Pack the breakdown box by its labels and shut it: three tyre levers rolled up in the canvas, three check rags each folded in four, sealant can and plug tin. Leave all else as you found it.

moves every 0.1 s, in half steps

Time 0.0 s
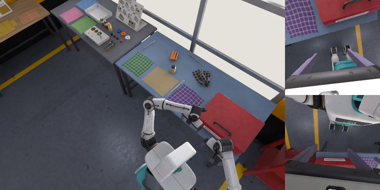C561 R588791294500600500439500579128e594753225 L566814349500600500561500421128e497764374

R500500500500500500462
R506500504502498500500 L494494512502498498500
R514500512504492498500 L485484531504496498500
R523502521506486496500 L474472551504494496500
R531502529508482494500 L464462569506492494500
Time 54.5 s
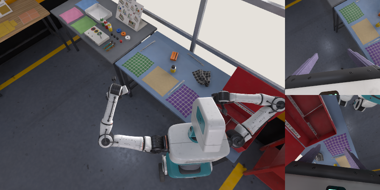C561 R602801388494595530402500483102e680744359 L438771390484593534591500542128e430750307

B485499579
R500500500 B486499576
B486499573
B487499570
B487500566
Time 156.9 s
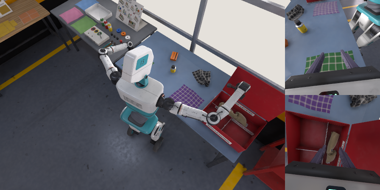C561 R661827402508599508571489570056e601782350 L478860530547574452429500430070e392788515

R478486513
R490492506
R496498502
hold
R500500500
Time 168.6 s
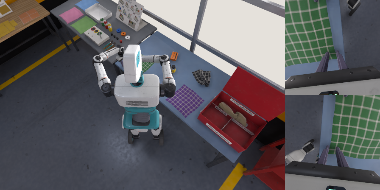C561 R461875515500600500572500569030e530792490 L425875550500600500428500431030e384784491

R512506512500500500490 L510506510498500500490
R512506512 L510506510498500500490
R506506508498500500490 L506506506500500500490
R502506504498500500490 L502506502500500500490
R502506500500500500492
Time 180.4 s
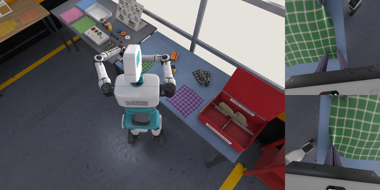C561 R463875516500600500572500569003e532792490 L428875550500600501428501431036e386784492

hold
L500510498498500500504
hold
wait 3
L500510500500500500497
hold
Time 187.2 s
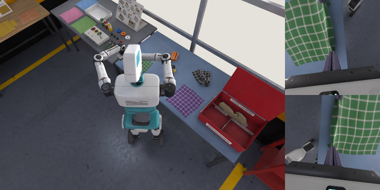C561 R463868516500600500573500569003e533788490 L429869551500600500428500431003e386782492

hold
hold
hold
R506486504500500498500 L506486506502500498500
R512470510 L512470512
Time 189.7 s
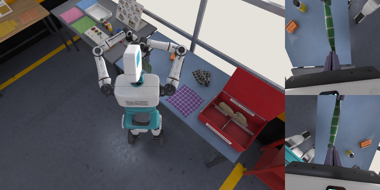C561 R494811504508599508572488569003e558756479 L460814539508599509428512431003e395754488

R526500433490500506500 L524500433492502506500
R526500433490500506500 L526500433492500508500
R526502433492500506500 L526502435492500508500e518482495
R528504435492500506500 L526504437492500506500e518484495
R530514441492500504500 L530514441492500504500e518492499
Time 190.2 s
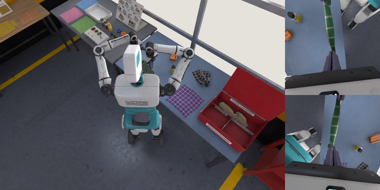C561 R501812486502600502572497569003e572758474 L467814521502600502428503431003e398750487

R532526449494500502500 L532528451494500504500
R535540471496500502500 L537542471
R540550495 L538552495
R539554515 L539552515
R537550527 L537550529
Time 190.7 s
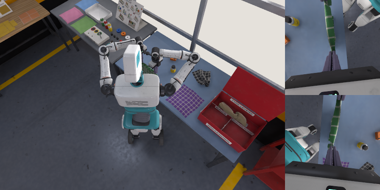C561 R510823482500600500572500569003e583766468 L477825517500600500428500431003e407754490

R537548533 L535550535e545528515
R537548535 L535548537e544528513
R535548535 L535548535e546532510
R535548535 L535548535e546536508
R537548535 L535548535e548536506
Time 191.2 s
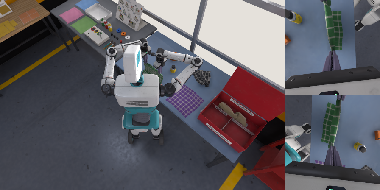C561 R521838492500600499572500569003e590775464 L488840528500600500428500431003e420763493

R535548535500500500500 L535548535
R533544531 L533544533
R529540527 L529540529
R523530523 L523532523
R517522517 L517522517
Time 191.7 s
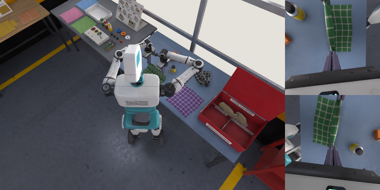C561 R529848500500600499572500569003e593781462 L496851535500600500428500431003e433774493

R510512508 L508512510
R504504502
hold
hold
hold
hold
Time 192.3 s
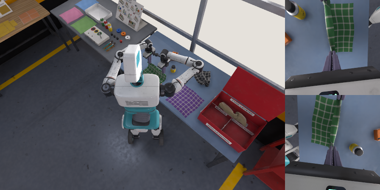C561 R530849501500600499572500569003e594782461 L496852536500600500428500431003e435775493

R494504494 L494504496
R486508488 L488508492
R477512483 L482512489
R473516479e492500510 L477516485
R473520477e492502510 L477520483
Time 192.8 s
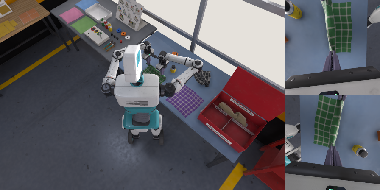C561 R526852497500600500572500569003e592782463 L493855533500600500428501431003e429774494

R475520477e488504512 L477520483
R475522477 L477520485
R475524479 L478522487
R477526481 L480524487
R477528481 L480524487e478498501
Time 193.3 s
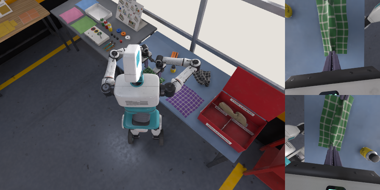C561 R519858492501600500572500569003e589784467 L487861529501600500428501431003e421775496

R477530481 L482526487
R479530483 L482526489
R483532485 L484528491
R486532486 L486528490
R486532488 L488526492
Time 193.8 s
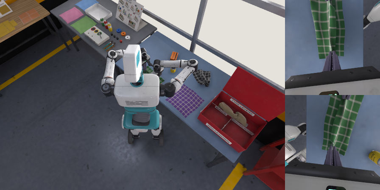C561 R513867487500600500572500569003e585789470 L482868526501600500428501431003e417777496

R488530490 L490524494
R492524492 L492520496
R494516494 L494516496
R498510496
L498502500
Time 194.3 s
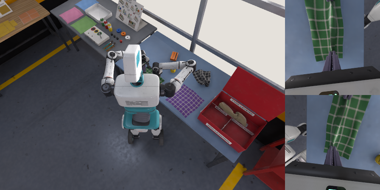C561 R511872486500600500572500569003e583792471 L480873524500600500428500431003e415779497

hold
hold
R500500498500500500540 L498500498500500500540
R498498494500500500540 L496500496500500500540
R496498494500500500540 L494498496500500500540
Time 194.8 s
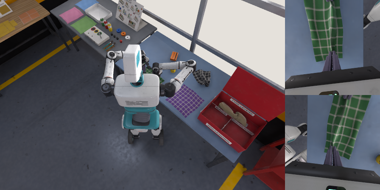C561 R510873485500600500572500569004e583792471 L480873524501600500428501431003e415779497

R496500494500500500540 L494498496500500502540
R494500496500500500525 L496498494500500500533
R494498496 L496500494
L496500496500500500500
hold
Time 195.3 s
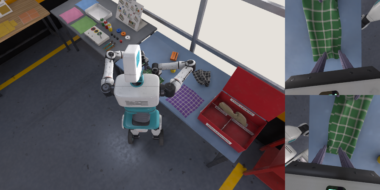C561 R509872484500600500572500569051e582793472 L478873523500600500428501431050e413778497

hold
hold
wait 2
R498488498 L498482498e500480498
R498472496 L496464496500498500500e492472496
R502458494500492500500e504470500 L496456500500486500500e492474496
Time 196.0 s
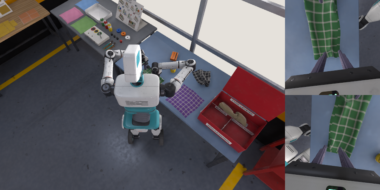C561 R509869483500600500572500569051e582791472 L478869522500600500428501431050e412775496

R508454494500482500500 L500458506500472500500e498476496
R514462496500476500500 L504466510500466500500
R518472497498474500500 L506476512498466500500
R520476497498474500500 L506480514498466500500
R520478497500474498500 L506480514500466500500
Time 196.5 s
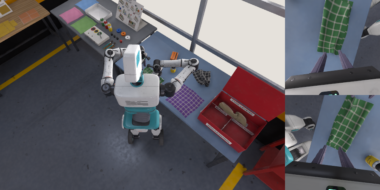C561 R513859482500600500553500585051e586785469 L479860526500600500455500411050e413771495

R520478497500472498500 L506480514500466500500
R520478497500474500500 L506482514500466500500e510486496
R518480499500476500500 L504484512500468500500
R516482499500478500500 L504484510500472500500
R512486498498482500500 L504486510500478500500
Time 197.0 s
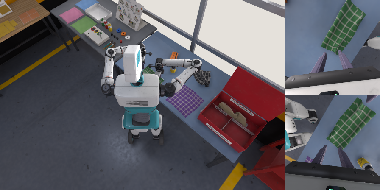C561 R518854482500600500534500594051e591782465 L480855528501600500481500402050e416768495

R510490498500488500500 L502490508500484500500
R506494500500494500500 L502496504500490500500
L500500500
hold
hold
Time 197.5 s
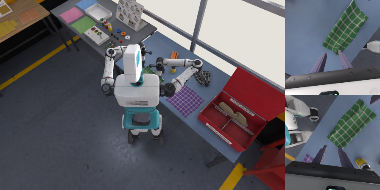C561 R519852481500600500528500596051e592782463 L481854529500600500489500401050e416768495

L502504500500494500494
L504508498500486500500
L506512498500478500500
L506516498500472500500
L506516498500468500500e514498500
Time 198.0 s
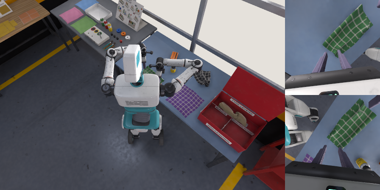C561 R519852481500600500528500596051e592782463 L482857529500600500505500400044e418769495

L508516498500468500500
L508514498500468500500
L506516498500470500500
L506516498500470500500
L508518498500468500500
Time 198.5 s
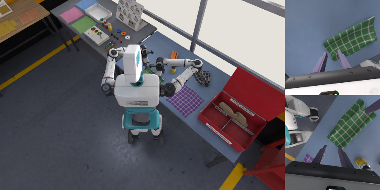C561 R519852481500600500528500596051e592782463 L484861528500600500538500407044e421770495

L508516498500468500500
L506518498500470500500
L506524498500474500500e514506500
L506530498500476500500
L504532500500484500500
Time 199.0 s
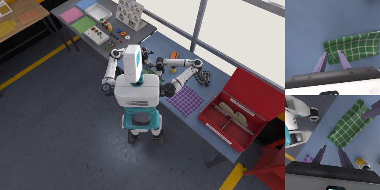C561 R519852481500600500528500596051e592782463 L486868528500600500560500420044e424772495

L500532500
L500520500
hold
hold
hold
L500506500
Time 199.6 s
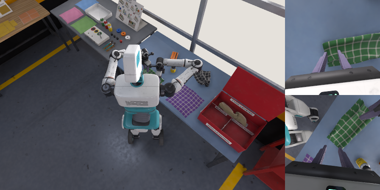C561 R519852481500600500528500596051e592782463 L486872528500600500561500421044e425775495

L500514500
L500518500
L500516500
L500510500
hold
hold
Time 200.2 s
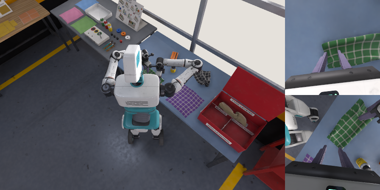C561 R519852481500600500528500596051e592782463 L486875528500600500561500421044e425777495

L500506500500500500492
hold
hold
hold
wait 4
L500506498498500498492
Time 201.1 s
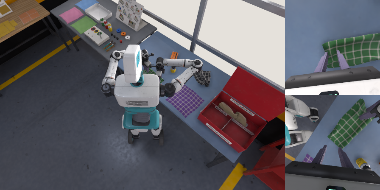C561 R519852481500600500528500596051e592782463 L486875528500600501561501421036e425777495

hold
hold
L500506498500500500500
hold
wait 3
L500506498498500500490
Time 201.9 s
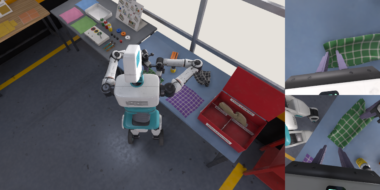C561 R519852481500600500528500596051e592782463 L486875528500600501561501421029e425777495

L500506498498500500490
L500506496498500500490
L500506496498500500491
L500506496500500500490
L500506496500500500490
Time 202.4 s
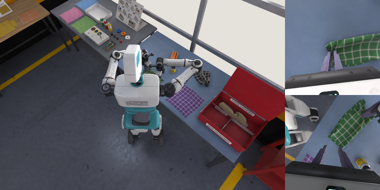C561 R519852481500600500528500596051e592782463 L486875528500600501561501421009e425777495

L500506498498500500495
L500506498
hold
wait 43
L500498496
L502490494
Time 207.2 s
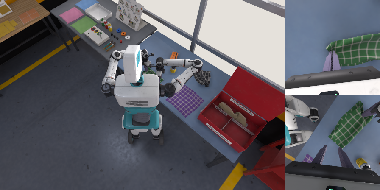C561 R519852481500600500528500596051e592782463 L486874528500600500561500421003e425777495

L504480494
L506472494e500476496
L506472492
L508472490
L508472488
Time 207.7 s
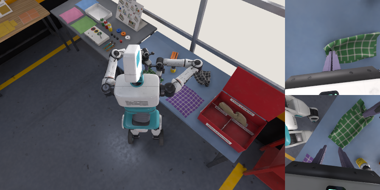C561 R519852481500600500528500596051e592781463 L487868526500600500561500421002e425772495

L508472490
L508478490
L506486494
L502494496
hold
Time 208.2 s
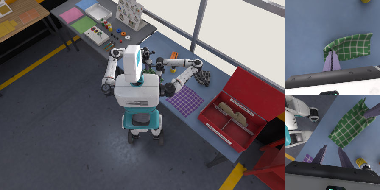C561 R519852481500600500528500596051e592781463 L489862523500600500561500421002e425769494

L500500500
hold
hold
L498514498
L494528496
L492532494
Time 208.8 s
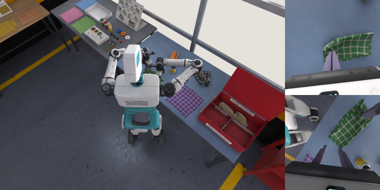C561 R519852481500600500528500596051e592781463 L488865523500600500561500421002e424770494

L492530496e500508502
L492530498
L494528500
L496518500
L498506500
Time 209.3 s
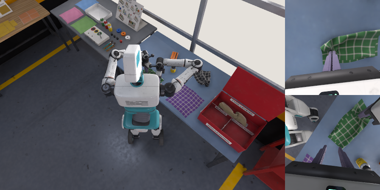C561 R519852481500600500528500596051e592781463 L486873522500600500561500421002e424773495

hold
hold
L498500502500500500540
L496500504500500500540
L496500506500500500540
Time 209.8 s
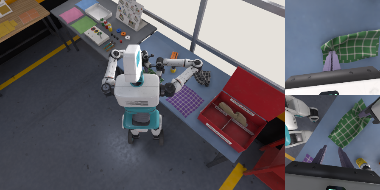C561 R519852481500600500528500596051e592781463 L486873523500600500561500421012e424773495

L496500506500500500540
L496498506500500500537
L496498504
L498500502
hold
hold
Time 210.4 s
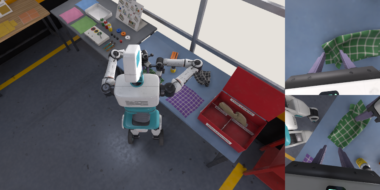C561 R519852481500600500528500596051e592781463 L485873524500600500561500421060e423773495

L498484504
L494468508
L494462510
L494466510
L496480508
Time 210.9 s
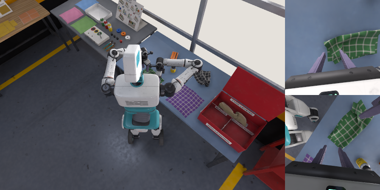C561 R519852481500600500528500596051e592781463 L484865526500600500561500421060e421770495

L500494502
hold
hold
R498504502500492500496
R496508504500482500500
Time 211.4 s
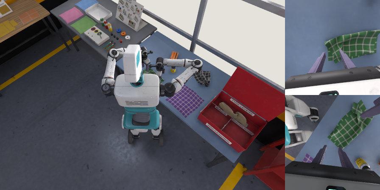C561 R519853482500600500526500597051e592782463 L484864526500600500561500421060e421770495

R494512508500476500500
R494514510500470500500
R494516508500466500500
R494514508500468500500
R494514510500468500500
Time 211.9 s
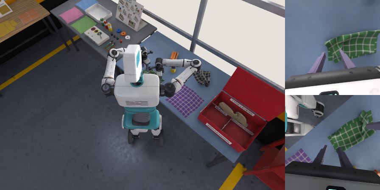C561 R517856484500600499498501600047e590784466 L484864526500600500561500421060e421770495

R494516510500466500500
R494516508502468500500
R496516508502468500500e496502504
R496514510500468500500e494500506 Le502494498
R494514510500468500500e496502506
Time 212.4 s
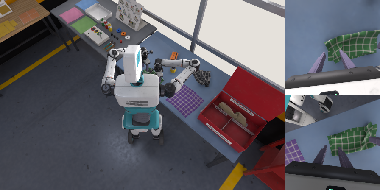C561 R516861487501600500467500594047e588785467 L484865526500600500561500421060e421770495

R494516508500468500500
R494516508500468500500
R494522510500470502500
R494530508500476502500
R498534504500486500500
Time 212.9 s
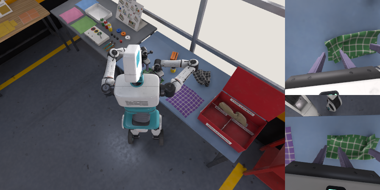C561 R515866489500600500443500582047e586788469 L484864526500600500561500421060e421769495

R498532500
R500520500
hold
R500500500500500500500
hold
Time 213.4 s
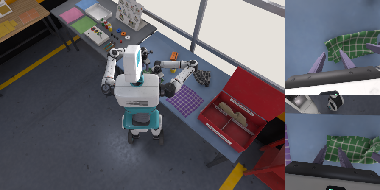C561 R514871489500600500440500580047e586790470 L484864526500600500561500421060e421769495

R500502500
R500510500
R500518502
R498520502
R498518502
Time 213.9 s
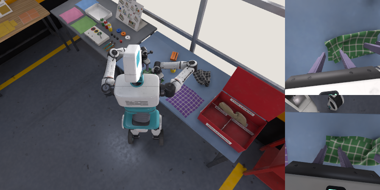C561 R514875489500600500440500580046e585792470 L484864526500600500561500421060e421769495

R498512502
hold
hold
R498510504500500500490
R496508506
R496508506
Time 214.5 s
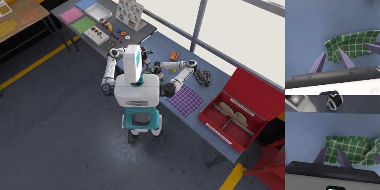C561 R513875490500600501440499580037e585792470 L484864526500600500561500421060e421769495

R498508502498500498497
R500508500498500500490
hold
R502510498500500498509
R502510498500500498500
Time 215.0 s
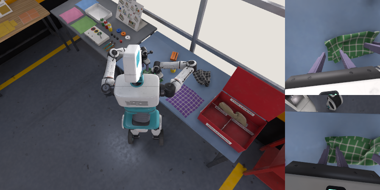C561 R513875491500600501440499580027e584792471 L484864526500600500561500421060e421769495

hold
hold
hold
hold
hold
R500508502498500500490
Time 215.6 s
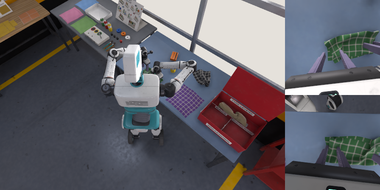C561 R513875491500600501440499580035e584792471 L484864526500600500561500421060e421769495

R496508506
R496510506
hold
R502508498500500498497
hold
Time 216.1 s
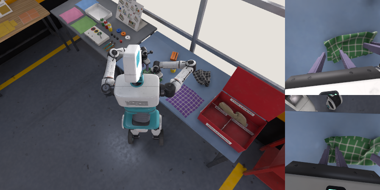C561 R512875492500600501440499580023e583792472 L484864526500600500561500421060e421769495

hold
hold
R496508504498500500490
R492508510498500500490
R494508508498500500493
R498508502498500500493
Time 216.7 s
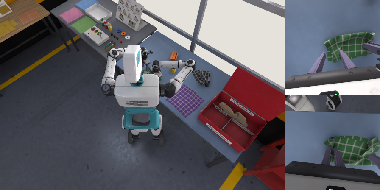C561 R511875493500600500440500580014e582792473 L484864526500600500561500421060e421769495

R500508500500500500493
hold
hold
hold
hold
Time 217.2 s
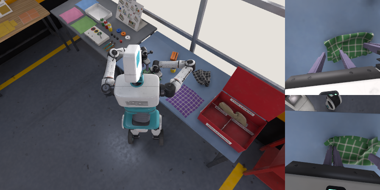C561 R511875494500600501439499580005e582792473 L484864526500600500561500421060e421769495

hold
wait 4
R502492500
R500472500
R500448500500500500495
R500434498e502460500
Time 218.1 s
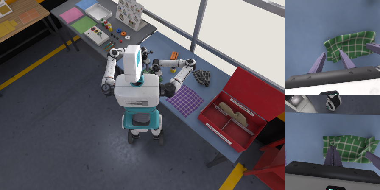C561 R511871494500600500440500580003e582790472 L484865526500600500561500421060e421769495

R502430498
R502430498
R502430496
R504430496
R504430496
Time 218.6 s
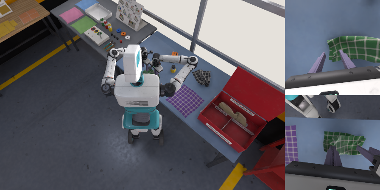C561 R512849493500600501440499580003e584780471 L484864526500600500561500421060e421769495

R504430496
R506430494
R508432490
R512432486
R513434484e504466486
